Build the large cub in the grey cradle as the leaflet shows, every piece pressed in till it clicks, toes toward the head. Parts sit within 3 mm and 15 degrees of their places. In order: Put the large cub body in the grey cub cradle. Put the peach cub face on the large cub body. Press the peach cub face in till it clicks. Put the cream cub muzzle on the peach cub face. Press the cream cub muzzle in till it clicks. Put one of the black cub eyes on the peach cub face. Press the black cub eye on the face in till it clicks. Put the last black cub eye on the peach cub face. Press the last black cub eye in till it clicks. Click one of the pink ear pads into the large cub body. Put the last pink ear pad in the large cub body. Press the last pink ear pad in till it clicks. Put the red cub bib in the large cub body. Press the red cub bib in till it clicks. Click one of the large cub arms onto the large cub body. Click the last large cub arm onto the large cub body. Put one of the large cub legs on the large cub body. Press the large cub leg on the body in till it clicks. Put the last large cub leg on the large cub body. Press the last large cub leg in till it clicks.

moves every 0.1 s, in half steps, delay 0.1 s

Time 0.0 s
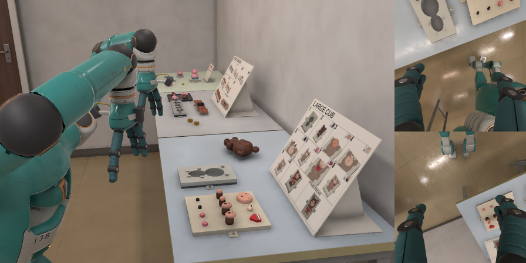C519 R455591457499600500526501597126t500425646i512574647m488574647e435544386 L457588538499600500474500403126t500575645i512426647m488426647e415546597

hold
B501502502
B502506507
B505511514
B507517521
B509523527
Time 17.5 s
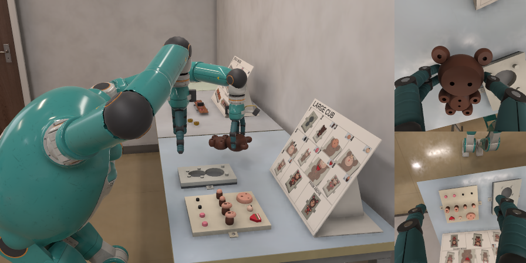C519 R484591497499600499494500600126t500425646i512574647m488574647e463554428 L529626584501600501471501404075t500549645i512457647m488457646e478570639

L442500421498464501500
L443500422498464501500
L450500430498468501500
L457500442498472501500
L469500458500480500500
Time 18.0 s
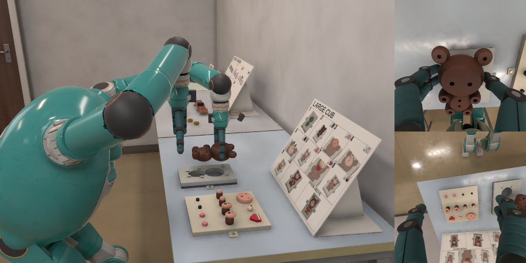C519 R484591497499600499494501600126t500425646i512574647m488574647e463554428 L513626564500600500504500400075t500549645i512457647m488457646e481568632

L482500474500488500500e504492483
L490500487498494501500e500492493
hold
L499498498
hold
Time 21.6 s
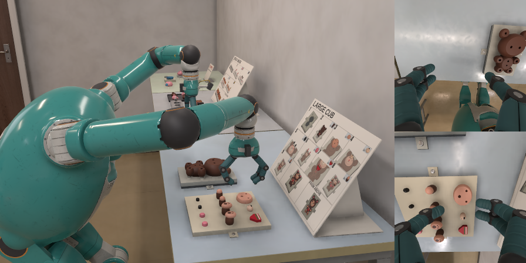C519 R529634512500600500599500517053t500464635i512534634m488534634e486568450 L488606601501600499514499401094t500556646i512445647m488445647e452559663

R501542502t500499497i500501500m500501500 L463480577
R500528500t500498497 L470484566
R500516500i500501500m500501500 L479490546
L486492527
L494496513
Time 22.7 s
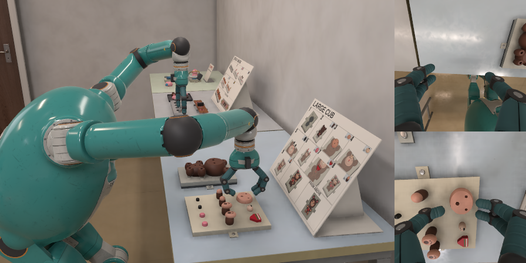C519 R530643512500600500599500516052t500465633i512534634m488534634e488573451 L480601619500600500514500401094t500556646i512445647m488445647e432561674

R502520503500502500500t500504497i500496497m500496497
R501514502t500508497i500494498m500494498
R500510500t500503499i500498500m500498500
Rt500500499i500499499m500499499
Rt500495502i500498499m500503500
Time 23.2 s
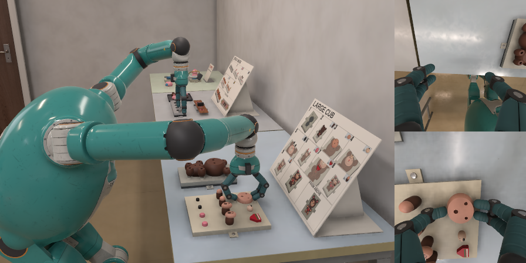C519 R530648513500600500599500515044t500469631i512530632m488530632e489575452 L480601619500600500514500401094t500556646i512445647m488445647e432561674

Rt500496501
Ri500494499
Rt500501499i500498499m500500499
Rt500505498i500496498m500496498
Rt500509497i500494498m500493498
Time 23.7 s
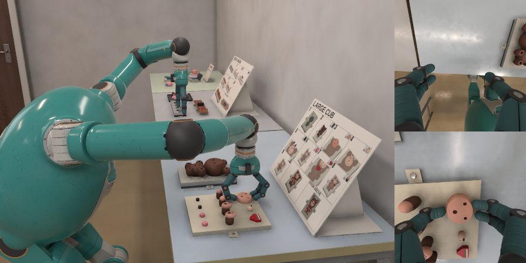C519 R530648513500600500599500514044t500468630i512527631m488531631e489575452 L480601619500600500514500401094t500556646i512445647m488445647e432561674

Rt500509497i500493497m500493498
Rt500510496i500490497m500492498
R500492500i500489497
R500480500
R500462500
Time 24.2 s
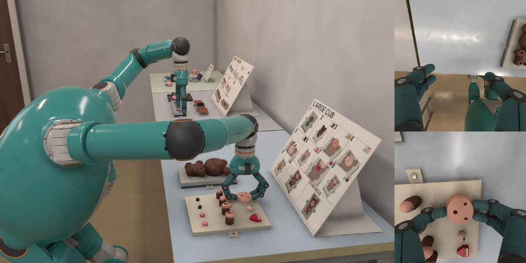C519 R530647513500600500599500515042t500469630i512528631m488528630e489575452 L480601619500600500514500401094t500556646i512445647m488445647e432561674

R498448501e493468500
R495432510
R488424526
R474438553
R462462575
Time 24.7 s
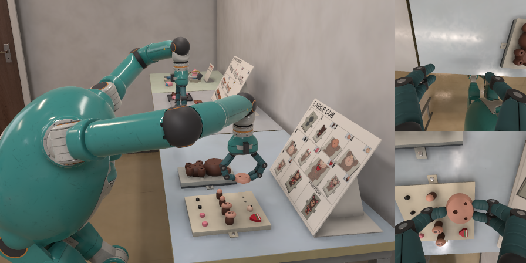C519 R528630517501600500599499514041t500469630i512528631m488528630e487568453 L480601619500600500514500401094t500556646i512445647m488445647e432561674

R455478587
R454482589e513480563
R454484589501502502500e511480568
R454484589e511486571
R457486587e507488569
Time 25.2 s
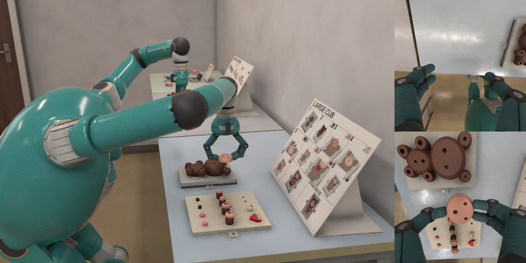C519 R515624543500600500599500513041t500469630i512527631m488528630e491562472 L480601619500600500514500401094t500556646i512445647m488445647e432561674

R460490581
R468506562
R479522541
R491530520
R499526506
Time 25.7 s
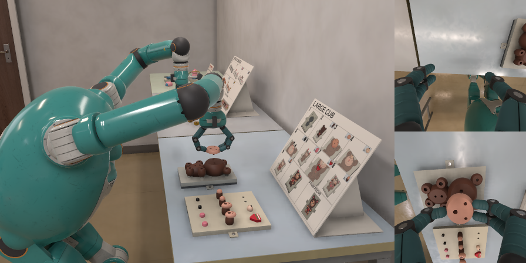C519 R508627558500600500599500513041t500469630i512527631m488528630e493563484 L480601619500600500514500401094t500556646i512445647m488445647e432561674

R500516500
hold
hold
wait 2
R504512502500502500500
R507522507500504500500
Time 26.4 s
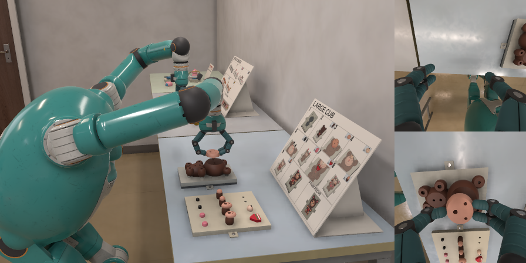C519 R508629558500600500599500513041t500469630i512527631m488528630e493564484 L480601619500600500514500401094t500556646i512445647m488445647e432561674

R506524506
R502518503
R500514500
R499512498
R501508497
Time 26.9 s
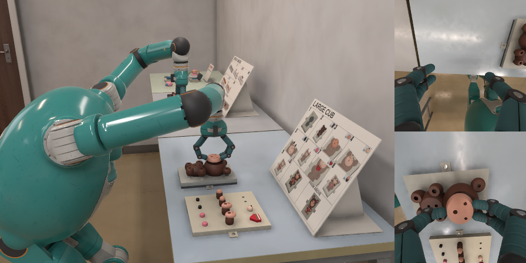C519 R509634559500600500599500512041t500469630i512527631m488528630e494567486 L480601619500600500514500401094t500556646i512445647m488445647e432562674

hold
hold
hold
R500502500t500505498i500494498m500497499
Rt500500499i500499500m500499500
Rt500498500i500502500m500502500
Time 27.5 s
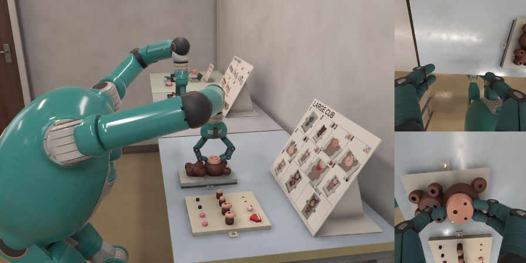C519 R509635558500600500599500512042t500469630i512527631m488528630e494567485 L480601619500600500514500401094t500556646i512445647m488445647e432561674

R500496500t500497500i500503500m500503500
R500482500t500496502i500505500m500505502
R503470501i500506503m500505503
R520476502t500498502m500504503e496486509
R536488506
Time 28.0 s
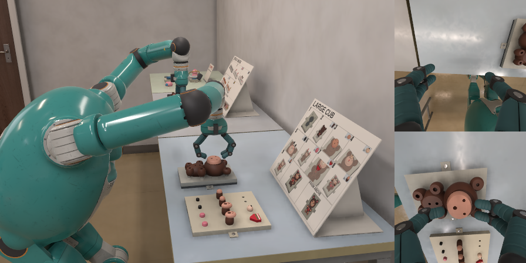C519 R510631559500600500599500512051t500465631i512533633m488533633e494566485 L480601619500600500514500401094t500556646i512445647m488445647e432562674

R539500506
R531508504
R514516501
R500520500
R496522500t500500501
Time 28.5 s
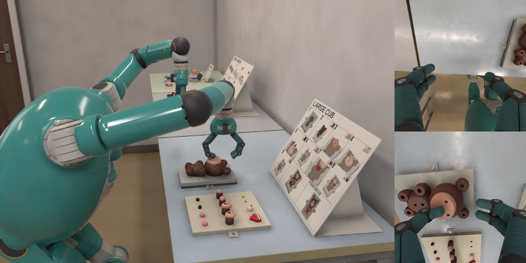C519 R517632560500600500599500512053t500465631i512535634m488534634e494567488 L480601619500600500514500401094t500556646i512445647m488445647e432562674

R497528499
R500528500
Rt500496505
Rt500495506
Rt500495507
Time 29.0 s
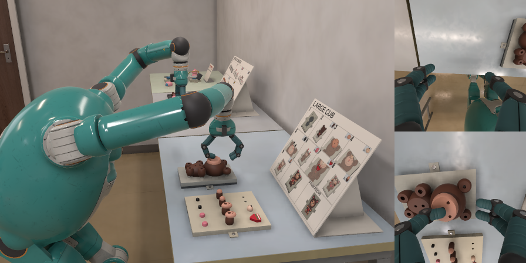C519 R516633560499600500599501512050t500467628i512535634m488534634e494568488 L479601619500600500514500401094t500556646i512445647m488445647e432562674

R502518499t500502503i500496497m500496497
R502500499t500511502i500488497m500488497
R505480492t500510501i500488497
R510458470501504497500t500505500i500490499m500494499e492468472
R513450445501506497500t500498499i500494499m500494499
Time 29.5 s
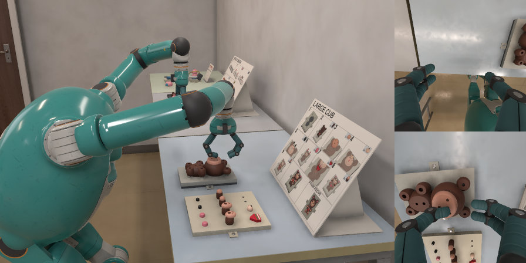C519 R517631558499600500599501512032t500476630i512524631m488524631e494567488 L480601619500600500514500401094t500556646i512445647m488445647e432562674

R520470422499506498500t500500499i500500499m500499499
R525494407500508500500t500504498i500499499m500497499
R526508402500508500500t500504500i500498500m500498500
R526510402500508500500t500501500i500499500m500499500
R526510402498508501500t500503499i500496499m500497499e482502429
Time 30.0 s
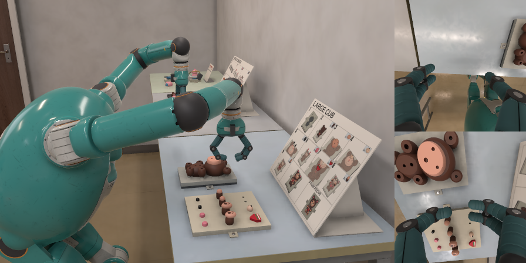C519 R523626535500600500600500505026t500478629i512521630m488521630e491564469 L480601619500600500514500401094t500556646i512445647m488445647e432562674

R526510402498510501500t500501500i500499500m500499500e478502429
R525508403500510500500t500504499i500497499m500497499e475502433
R525510403500508500500t500500501i500500501m500500501
R523512408500508500500t500504499i500497499m500497499
R522516418500508500500t500499501i500501501m500501501
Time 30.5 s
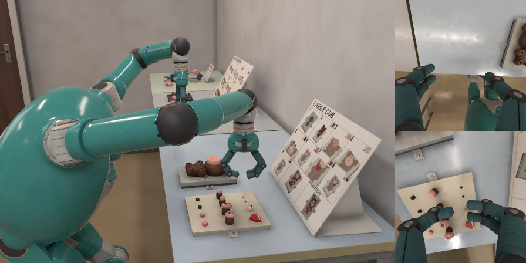C519 R529629509500600500600500496021t500480629i512518630m488519630e485565450 L480601619500600500514500401094t500556646i512445647m488445647e432562674

R516528443
R511540465498502501500i500502501
R506546482
R501548494
R500540500e503510501
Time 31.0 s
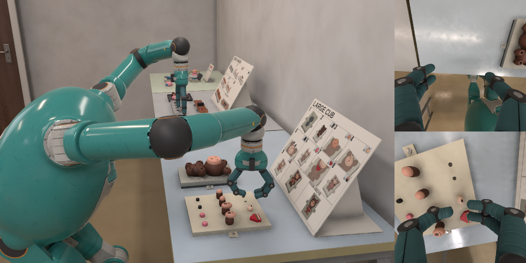C519 R532638497499600500600501493023t500479629i512519631m488519630e482570442 L480601619500600500514500401094t500556646i512445647m488445647e432562674

R501528502
R501516502
hold
hold
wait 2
R497508499500502500500
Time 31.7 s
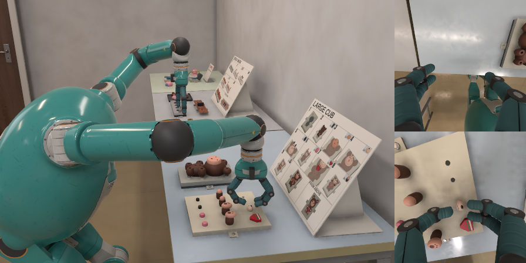C519 R532644497500600500600500493023t500479629i512519631m488519630e483572442 L480601619500600500514500401094t500556646i512445647m488445647e432562674

R497516499500504500500
R500520500
R500518500t500505500i500496500m500496500
R500512500t500506500i500495500m500495500
R500506500i500495500
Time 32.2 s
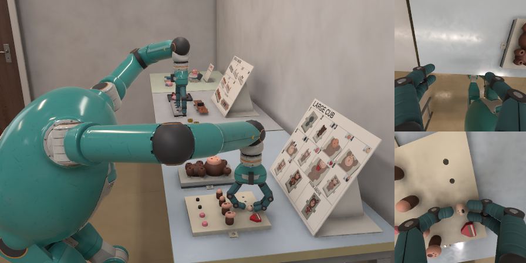C519 R532648497500600500600500492019t500482629i512518631m488518630e483574442 L480601619500600500514500401094t500556646i512445647m488445647e432562674

Rt500504500i500495500m500495500
Ri500495500m500495500
Rt500498500i500495500m500500501
Rt500499500i500499500m500499500
Rt500502498i500499498m500498498
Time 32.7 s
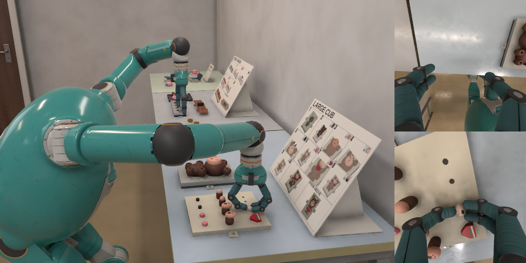C519 R532648497500600500600500492011t500484630i512512631m488513631e483574442 L480601619500600500514500401094t500556646i512445647m488445647e432562674

Rt500505497i500498498m500496498
R500500500
R500490500
R500478500i500497499
R498462501m500496498
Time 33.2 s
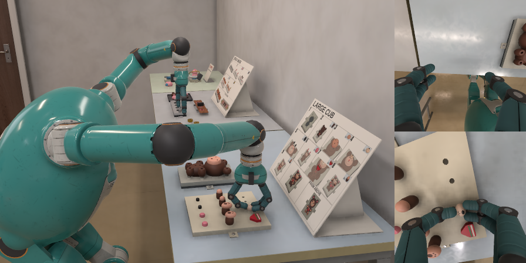C519 R532647497500600500600500492010t500486628i512512630m488513631e483574442 L480601619500600500514500401094t500556646i512445647m488445647e432562674

R497450502t500503499i500496498
R495434515
R487426532500502500500e498460515
R476442560
R465470580
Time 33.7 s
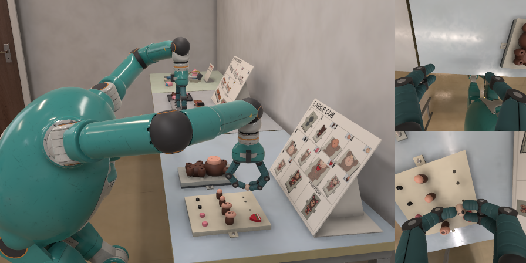C519 R530631502500600500600500491010t500486629i512512631m488513631e482567443 L480601619500600500514500401094t500556646i512445647m488445647e432562674

R460486591
R460488595
R460490595
R460492595500502500500e520486567
R459492593e517484569
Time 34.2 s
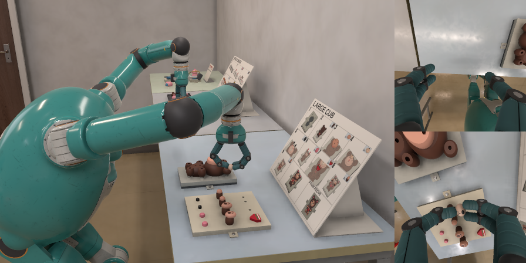C519 R520627527500600500600500490010t500486629i512512631m488513631e488564457 L480601619500600500514500401094t500556646i512445647m488445647e432562674

R461490592e514486572
R462490594e511490575
R461492592e508494575
R467496579e504494568
R474506561501502502500
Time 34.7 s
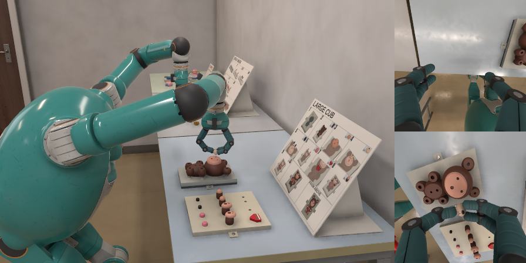C519 R509624552500600500599500490010t500486629i512512631m488513631e492560478 L480601619500600500514500401094t500556646i512445647m488445647e432562674

R485516533
R495520510
R500516500
hold
hold
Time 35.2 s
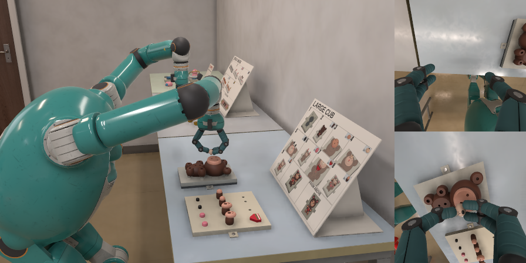C519 R506628558500600500599500489010t500486629i512512631m488513631e492562485 L480601619500600500514500401094t500556646i512445647m488445647e432562674

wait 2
R503508501
R504516500
R503516501
R500512500
R500510500
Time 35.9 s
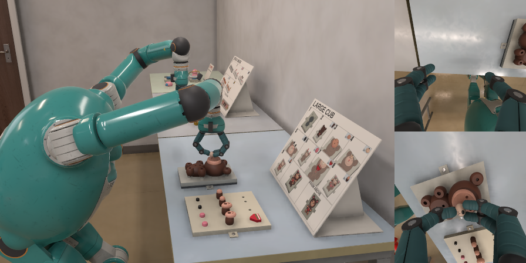C519 R507630558500600500599500489010t500486629i512512631m488513631e493563485 L480601619500600500514500401094t500556646i512445647m488445647e432562674

R500510500
hold
Rt500503500m500495497
hold
hold
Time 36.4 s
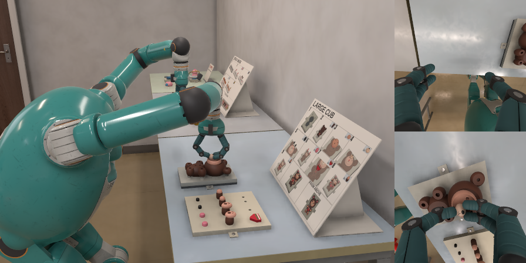C519 R507632558500600500599500489010t500486629i512512630m488513631e493564485 L480601619500600500514500401094t500556646i512445647m488445647e432562674

R500502500t500502499i500498499m500498499
Rt500500499i500501500m500500501
Rt500499499i500502500m500502500
R500496500t500497500i500503500m500503500
R500484500t500496500i500504500m500504500
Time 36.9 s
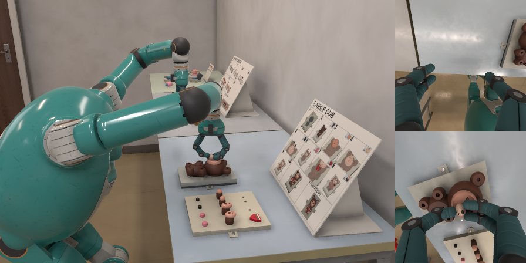C519 R507633558500600500599500489011t500485629i512512631m488513631e493564485 L480601619500600500514500401094t500556646i512445647m488445647e432562674

R503474501t500495500i500506500m500505500
R515478498
R526490496t500498500
R524504497
R513512499
